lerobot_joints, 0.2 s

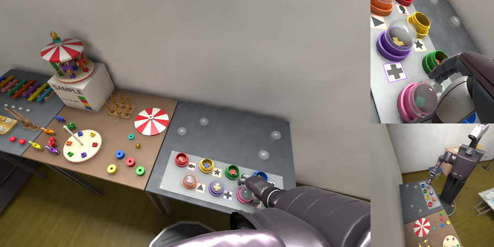R joints -59 28 16 131 22 -38 12, 193 -283 44, 0 0 -100, 100 0 0, 61, tips 12 2 104, 20 76 105, 5 75 105, -9 35 50, -18 34 45. Torso joints 718. Base. Head -20 54. Camera 117 -28 680, 55 -20 -81, -34 -94 0
{"j1.pos": -59.1, "j2.pos": 27.7, "j3.pos": 15.9, "j4.pos": 131.3, "j5.pos": 21.8, "j6.pos": -37.8, "j7.pos": 11.5, "grip.pos": 76, "thumb_x.pos": 12.0, "thumb_y.pos": 2.1, "thumb_z.pos": 104.3, "index_x.pos": 19.7, "index_y.pos": 76.1, "index_z.pos": 105.3, "middle_x.pos": 5.4, "middle_y.pos": 75.2, "middle_z.pos": 105.2, "ring_x.pos": -8.6, "ring_y.pos": 35.0, "ring_z.pos": 49.9, "little_x.pos": -18.4, "little_y.pos": 34.0, "little_z.pos": 45.2, "t1.pos": 718.4, "forward.pos": 0.0, "left.pos": 0.0, "turn_left.pos": 0.0, "pan.pos": -20.2, "tilt.pos": 54.4}

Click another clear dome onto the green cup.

{"j1.pos": -59.4, "j2.pos": 27.8, "j3.pos": 16.3, "j4.pos": 132.0, "j5.pos": 22.0, "j6.pos": -38.2, "j7.pos": 11.7, "grip.pos": 76, "thumb_x.pos": 12.5, "thumb_y.pos": 1.2, "thumb_z.pos": 104.3, "index_x.pos": 19.7, "index_y.pos": 76.8, "index_z.pos": 105.3, "middle_x.pos": 5.4, "middle_y.pos": 77.5, "middle_z.pos": 105.1, "ring_x.pos": -8.6, "ring_y.pos": 34.4, "ring_z.pos": 53.6, "little_x.pos": -18.4, "little_y.pos": 33.4, "little_z.pos": 48.3, "t1.pos": 718.5, "forward.pos": -0.1, "left.pos": 0.0, "turn_left.pos": 0.0, "pan.pos": -20.0, "tilt.pos": 54.3}
